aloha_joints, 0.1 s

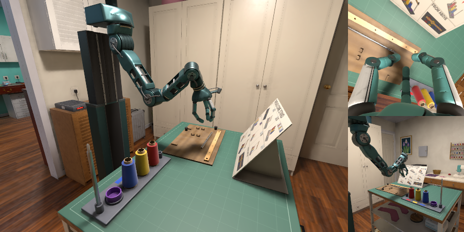R joints 1 32 98 42 -114 97, 577 52 183, 31 -4 -95, 14 -99 8, 31, tips 0 -24 152, 21 12 153, -21 12 152. Torso joints 761. Base. Camera 838 -670 452, -50 80 -32, 85 53 0
[0.022, 0.567, 1.706, 0.728, -1.983, 1.691, 0.21, 0.000, -0.024, 0.152, 0.021, 0.012, 0.153, -0.021, 0.012, 0.152, 0.761, 0.000, 0.000, 0.000]

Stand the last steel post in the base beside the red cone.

[-0.050, 0.539, 1.677, 0.742, -1.980, 1.581, 0.21, 0.000, -0.023, 0.152, 0.020, 0.012, 0.153, -0.020, 0.012, 0.152, 0.761, 0.000, 0.000, 0.000]
